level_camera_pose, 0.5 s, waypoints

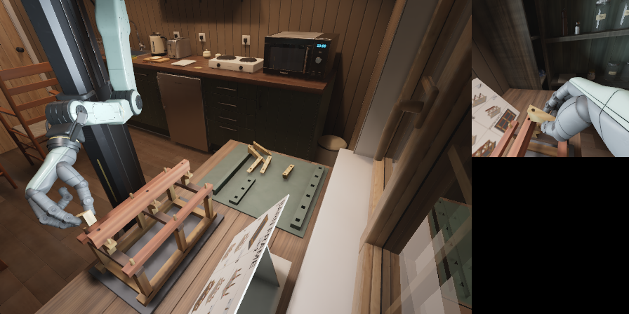R -362 393 339, 56 75 -35, -55 2 -83, 12, tips 19 38 149, 31 68 150, 8 70 150, -14 46 71. Base. Camera 594, -1 57 82, 100 2 0
R410598335556575465445502417012t500500500i500500500m500500500r500500500 B500500500

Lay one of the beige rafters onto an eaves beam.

R410604335556575464444502417001t503523492i498488495m499490495
